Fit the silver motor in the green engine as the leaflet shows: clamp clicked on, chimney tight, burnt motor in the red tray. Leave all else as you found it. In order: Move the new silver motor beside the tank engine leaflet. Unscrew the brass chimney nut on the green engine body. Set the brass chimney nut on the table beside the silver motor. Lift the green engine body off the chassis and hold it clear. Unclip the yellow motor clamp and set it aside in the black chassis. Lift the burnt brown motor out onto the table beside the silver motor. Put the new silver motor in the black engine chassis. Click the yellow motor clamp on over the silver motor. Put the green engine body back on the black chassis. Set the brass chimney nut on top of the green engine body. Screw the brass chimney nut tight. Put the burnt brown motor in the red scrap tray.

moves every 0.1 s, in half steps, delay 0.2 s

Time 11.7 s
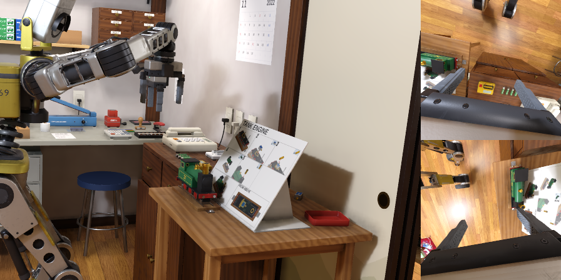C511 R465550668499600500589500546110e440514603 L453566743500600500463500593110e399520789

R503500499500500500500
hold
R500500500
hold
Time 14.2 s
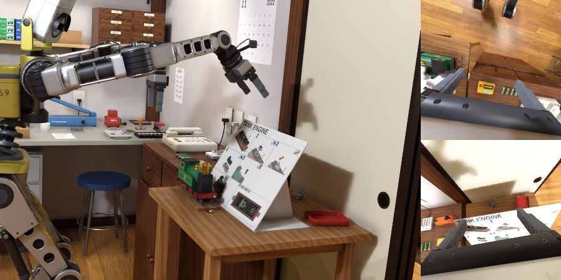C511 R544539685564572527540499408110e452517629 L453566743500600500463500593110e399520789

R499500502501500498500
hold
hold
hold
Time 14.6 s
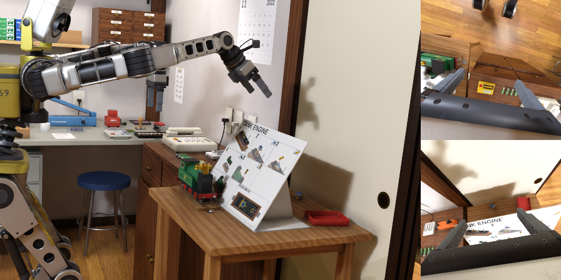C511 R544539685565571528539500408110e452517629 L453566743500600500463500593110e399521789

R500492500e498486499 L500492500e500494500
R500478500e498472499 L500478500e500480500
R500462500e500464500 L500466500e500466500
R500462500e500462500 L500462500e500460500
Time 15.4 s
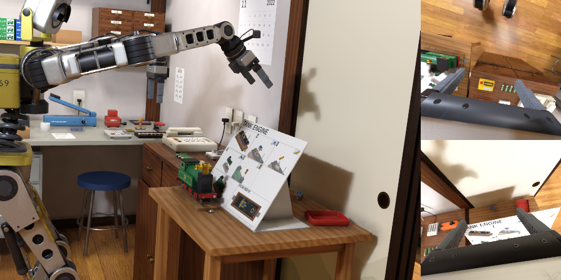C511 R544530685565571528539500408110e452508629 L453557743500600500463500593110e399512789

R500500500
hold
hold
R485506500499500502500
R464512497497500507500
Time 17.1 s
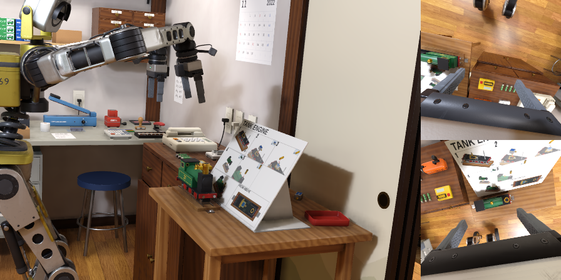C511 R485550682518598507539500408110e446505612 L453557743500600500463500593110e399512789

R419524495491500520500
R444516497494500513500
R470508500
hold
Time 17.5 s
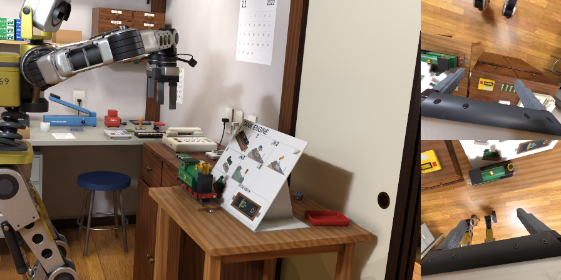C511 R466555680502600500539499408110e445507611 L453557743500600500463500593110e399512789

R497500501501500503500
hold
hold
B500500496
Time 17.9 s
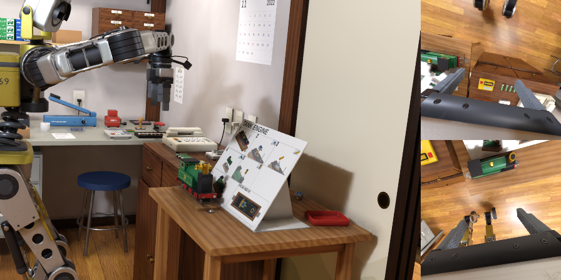C511 R463556680500600500539500408110e445507611 L453557743500600500463500593110e399512789

B500500489
B500500480
R501500498 B500500471
L501500498 B500500462
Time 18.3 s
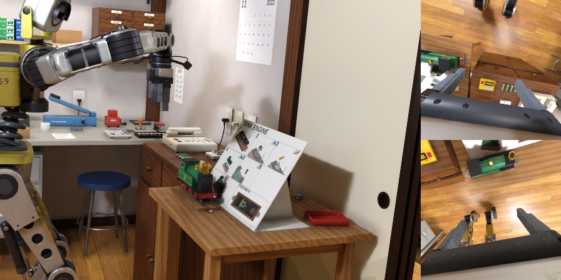C511 R463556678500600500537500407110e443507608 L454557741500600500466500594110e402512788

B500500454
R501500498 B500500447
B500500440
B500500434
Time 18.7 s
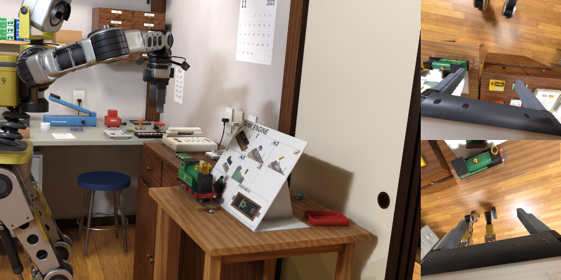C511 R461556664500600500525500403110e431507596 L460557727500600500477500597110e415512780

R498500499 L501500498 B500500429
B500500426
B500500423
R500500500 B500500421
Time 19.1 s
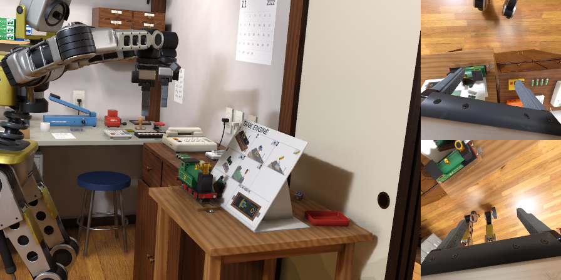C511 R453556641500600500505500400110e409507580 L465557703500600500498500600110e433512763

B500500420
B500500420
B500500421
B500500424
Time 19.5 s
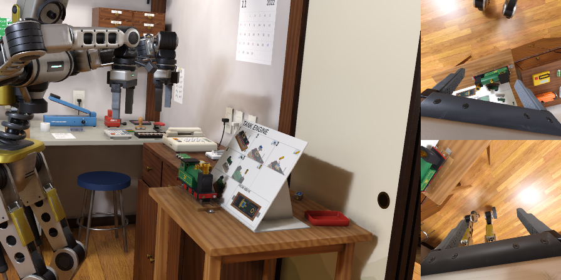C511 R438556618500600500481500402110e380507569 L465557675500600500522500597110e448512741

B500500428
B500500432
B500500437
B500500443
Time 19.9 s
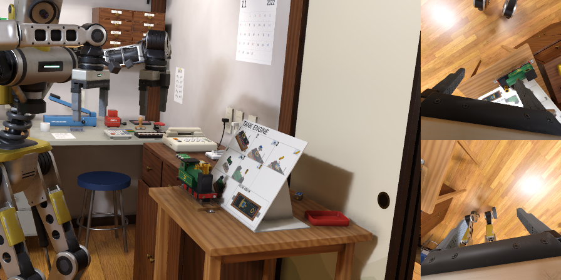C511 R419556599500600500459500409110e353507565 L459557649500600500544500590110e457512717

B500500451
B500500459
L501500503 B500500467
R502500501 B500500475
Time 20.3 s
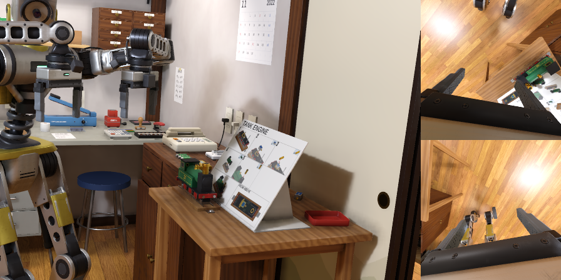C511 R403556589500600500444500417110e333507566 L450557631500600500558500581110e460512700

B500500484
R502500501 B500500493
B504500499
B513500500
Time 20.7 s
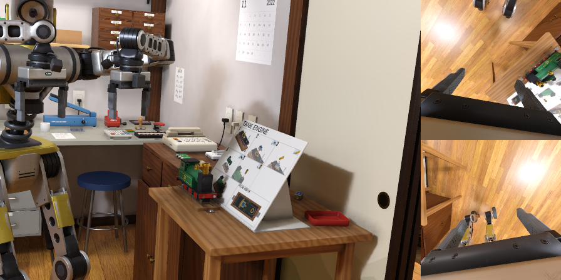C511 R396556585500600500439500421110e327507567 L446557625500600500564500577110e461512695

B524500498
L503502497 B533500497
B541500496
L502500501 B549500496
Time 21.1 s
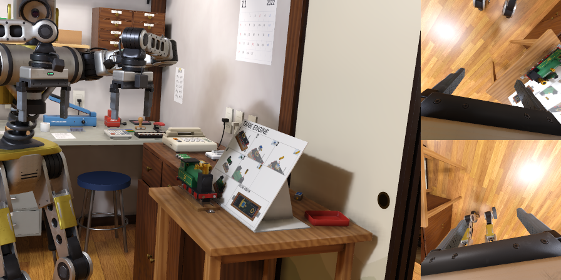C511 R402556581500600500438500421110e334507562 L451557620500600500564500577110e468512688

B556500495
B561499495
B564499495
B566500494
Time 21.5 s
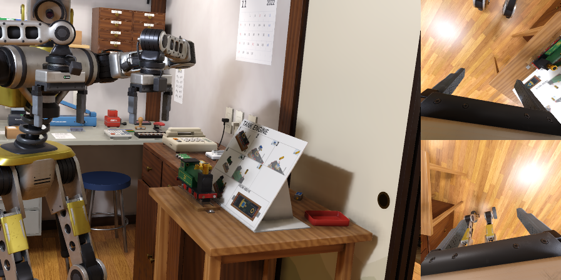C511 R418556566500600500437500422110e350507546 L468557604500600500565500576110e486512671

B567500494
B566500495
B564500495
B560500495
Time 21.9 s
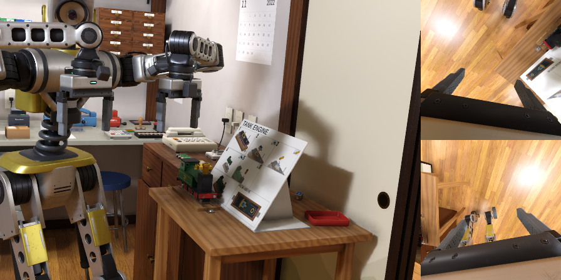C511 R438556546500600500436500423110e370507528 L489557583500600500566500575110e509512650

B555499495
B549499496
B542500496
B533500497
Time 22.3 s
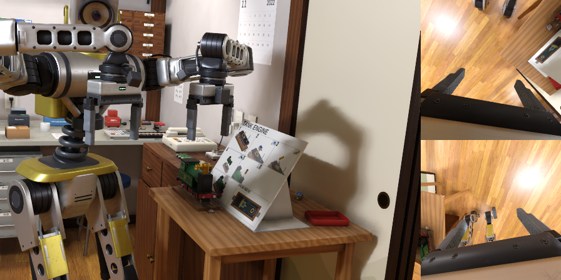C511 R456556528500600500435500424110e387507511 L507557564500600500567500574110e527512632

B523500498
B513500499
hold
hold
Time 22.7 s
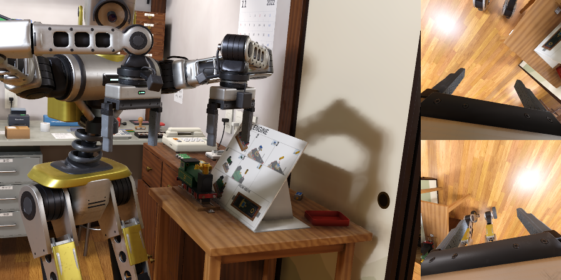C511 R465556518500600500434500425110e394507504 L517557555500600500568500573110e535512624

L507500518500496500460 B500500500
L518502539500490500460
L532504562500484500460
L538504582500478500472
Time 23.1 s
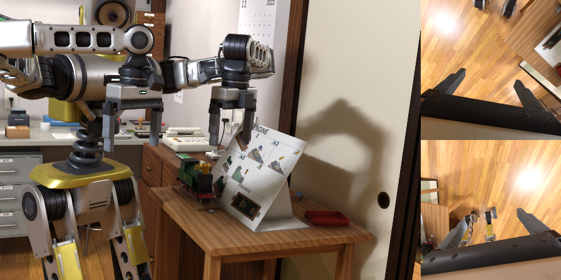C511 R465556518500600500434500425110e394507504 L518557557500600500566500575077e537512628

L543504596500472500500
L546504599502470501500
L546504599502468501500
L545504601500464500500
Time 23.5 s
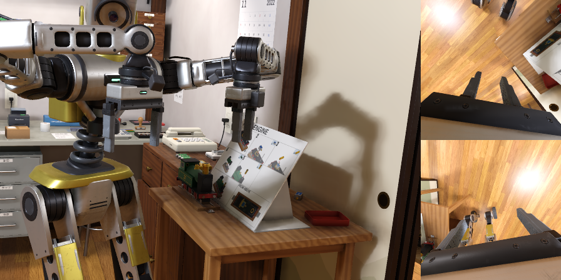C511 R465556518500600500434500425110e394507504 L527558575500600500552500586042e543514648

L545504601500462500500e495508605
L546504599502462501500e488508602
L546506599502460501500
L548506600502458501500
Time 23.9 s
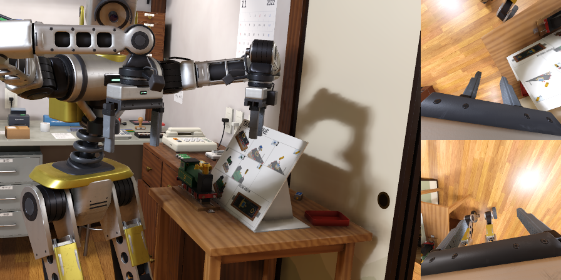C511 R465556518500600500434500425110e394507504 L537559597500600499526501596042e543517671

L546504599502458501500
L546504599500458500500
L546504599501456498500
L545506601503456499500
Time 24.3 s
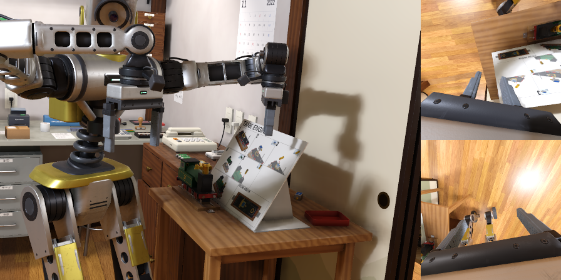C511 R465556518500600500434500425110e394507504 L547560619500600500495500600042e536522692

L548506600502456501500
L548504600500456500500
L546504599501458498500
L546504599502458501500
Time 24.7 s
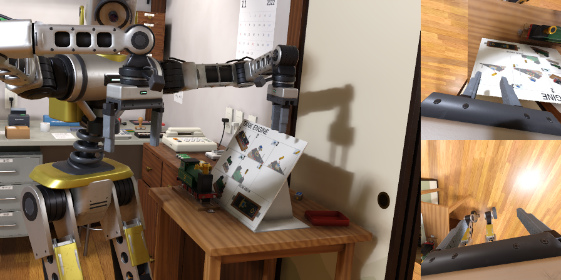C511 R465556518500600500434500425110e394507504 L558561642500600500462500592042e527526706

L546506599502460501500
L546510599501462498500
L543526591501464498500e472516523
Re501506498 L539548581500468500500e477516518
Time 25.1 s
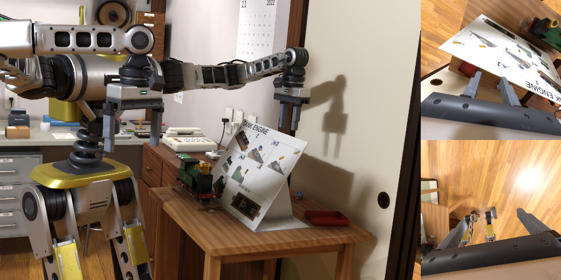C511 R465556518500600500434500425110e394507504 L568562663499600500435500576042e519529713

L533572569502474501500e480510515
L527586558501480498500e481506513
L524594554501482498500
L525592553501484498500
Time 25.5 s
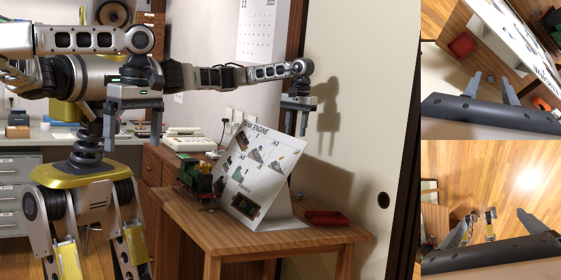C511 R465556518500600500434500425110e395508504 L576574681499600500419499559042e514532717

L525594553501484498500
L523586547501486498500
L515552531500492500500
L505518509
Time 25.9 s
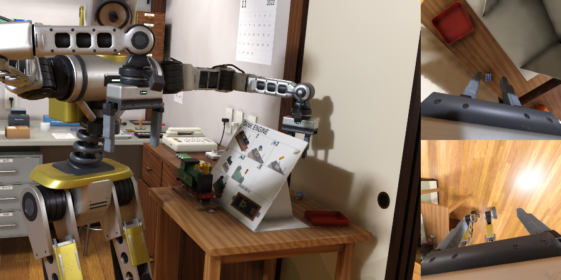C511 R465556518500600500434500425110e394508504 L581595692500600500412500548042e515531717

hold
hold
L503514508500498500500
L508530517500494500500
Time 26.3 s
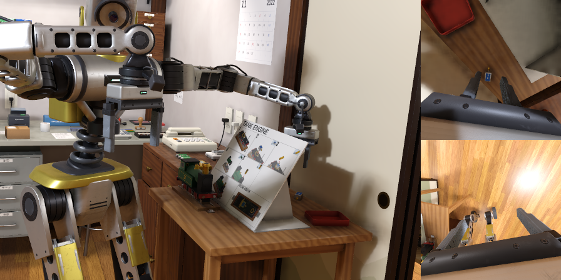C511 R465556518500600500434500425110e394508504 L583599695500600500411500546042e515531716

L515550526500492500500
L520568535500490500500
L520576539500488500500
L518572539501488498500
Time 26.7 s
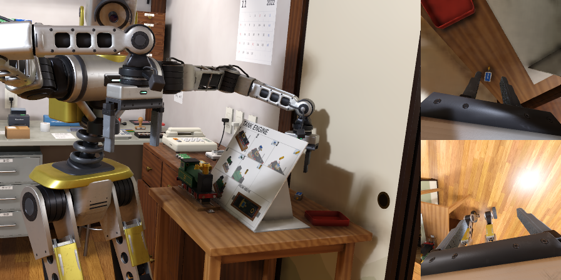C511 R465556518500600500434500425110e395508504 L585608699499600500409499542042e519531713

L514558528
L507540514
L503522503
L500508500500498500500
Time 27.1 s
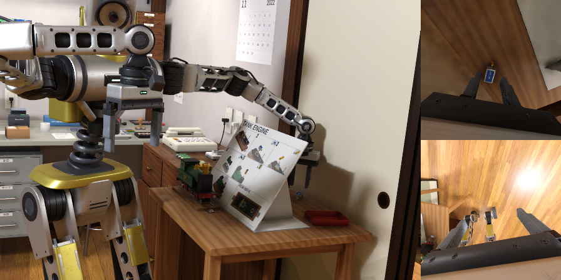C511 R465556518500600500434500425110e395508504 L588622706500600500407500536042e526532707

hold
hold
hold
L499512502
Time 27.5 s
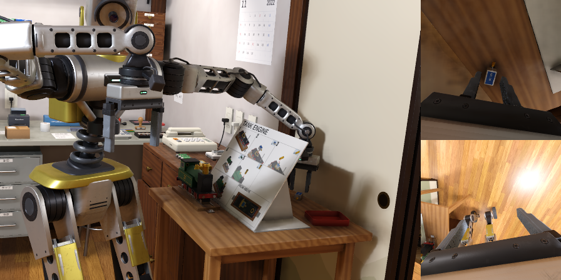C511 R465556518500600500434500425110e395508504 L588624706500600500406500535042e526533706

L497524501
L497528501
L500522500
L500512500
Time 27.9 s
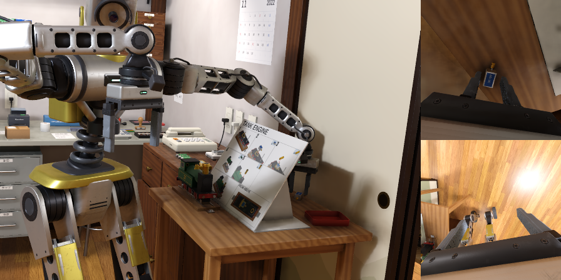C511 R465556518500600500434500425110e395508504 L588628707500600500406500535042e528534704

L500506500
L500502500
hold
L500500500500498500460
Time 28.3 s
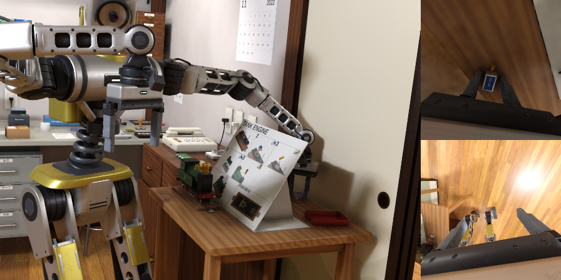C511 R465556518500600500434500425110e395508504 L588630707500600500406500535042e529534703

L500500500500498500460
L500500500500500500463
hold
hold
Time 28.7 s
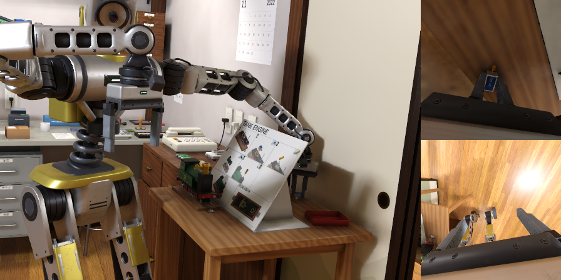C511 R465556518500600500434500425110e395508504 L588630707500600500406500535023e529534703

hold
L498482499
L498462495
L495438482
L490422469
L487410461
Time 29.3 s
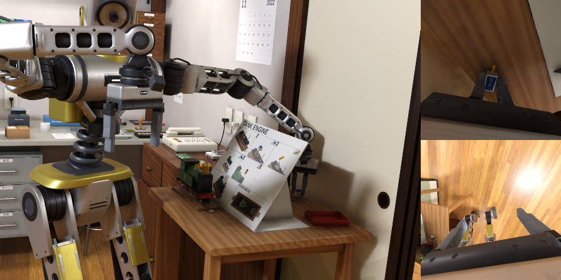C511 R465556518500600500434500425110e395508504 L588624706500600500406500535023e525532708

L486406457
L485406454
L485406454
L485406454
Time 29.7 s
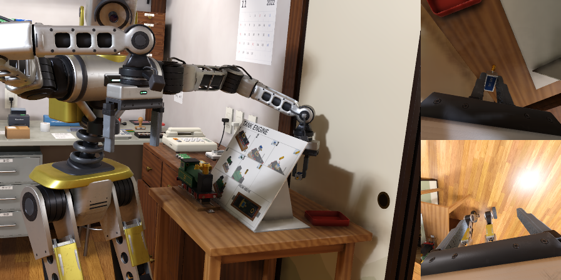C511 R465556518500600500434500425110e395508504 L585604697500600500406500535023e517530715

L487404455
L488404458499498502500
L489404460500494500500
L488404458500488500500
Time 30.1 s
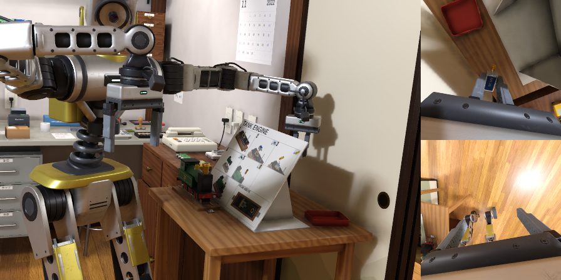C511 R465556518500600500434500425110e395508504 L582583687500600500406500535023e516530716

L483408453499486502500
L470424443499484502500
L456444432500482500500
L442468424500480500500
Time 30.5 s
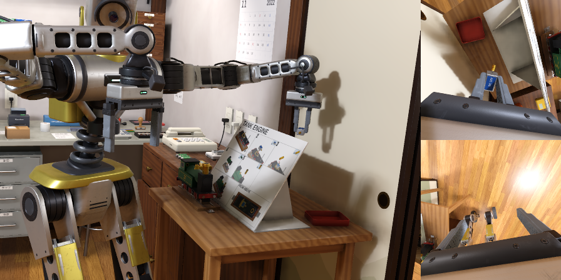C511 R465556518500600500434500425110e395508504 L578563678500600500403500526023e519528713

L433488420499478502500
L430504421499478502500
L430512421499478502500
L433528424499476502500
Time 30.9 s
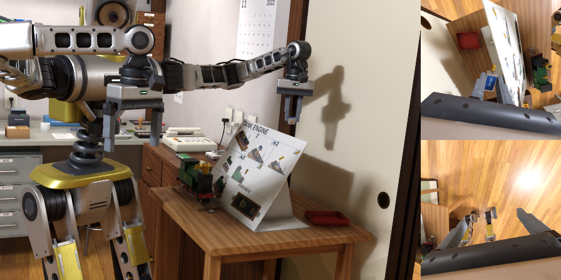C511 R465556518500600500434500425110e395508504 L565557661501600501401500510023e521528712

L435546430499476502500
L437564439497478501500
L443574446497478501500
L446578450499478502500
